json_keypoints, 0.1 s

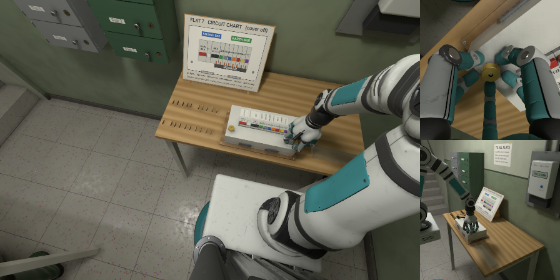R 402 -73 90, 0 0 -100, 100 -4 0, 36, tips 0 -26 147, 25 -8 146, 16 21 146, -15 21 147, -24 -8 147. Base. Camera 2 201 760, 43 10 -90, 23 -97 0
{"arm": {"points": [401.4, -73.1, 209.7, 373.6, -72.1, 89.7, 429.5, -74.2, 89.8], "thumb": [0.0, -26.0, 146.5], "index": [24.9, -8.1, 146.4], "middle": [15.6, 20.8, 146.2], "ring": [-15.3, 20.9, 146.6], "little": [-24.4, -7.6, 146.7]}, "base": [0.0, 0.0, 0.000]}

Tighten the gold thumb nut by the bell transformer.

{"arm": {"points": [401.3, -73.1, 209.6, 375.6, -72.0, 89.6, 427.5, -74.2, 89.7], "thumb": [0.0, -22.5, 146.5], "index": [22.4, -7.1, 146.4], "middle": [13.6, 18.8, 146.2], "ring": [-13.3, 18.4, 146.6], "little": [-20.9, -7.1, 146.7]}, "base": [-0.2, 0.0, 0.000]}
